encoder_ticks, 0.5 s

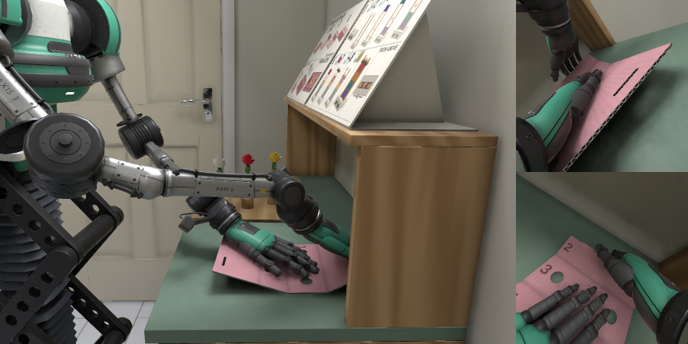R joints 42 14 -43 56 39 -43 17, 610 -76 765, -6 23 -97, 98 19 -2, 0, tips 64 96 80, 23 81 105, 4 84 111, -13 78 106, -32 69 91. L joints 25 10 -58 74 -14 -36 50, 494 -63 720, 24 -11 -96, -89 38 -27, 32, tips 56 -104 74, 27 -145 94, 4 -157 97, -18 -148 94, -39 -123 85. Torso joints 314. Base. Camera 504 -777 1136, -4 97 -24, 100 4 1
2530,2211,1556,2687,2492,1555,2241,0,64,96,80,23,81,105,4,84,111,-13,78,106,-32,69,91,2330,2161,1392,2893,1887,1637,2614,32,56,-104,74,27,-145,94,4,-157,97,-18,-148,94,-39,-123,85,314,0,0,2048

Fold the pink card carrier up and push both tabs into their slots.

2485,2261,1557,2832,2468,1501,2283,0,64,96,80,23,79,104,4,84,111,-13,78,105,-31,67,90,2349,2155,1379,2870,1942,1618,2588,16,57,-103,75,27,-140,101,5,-144,111,-17,-139,104,-39,-123,85,313,0,0,2048
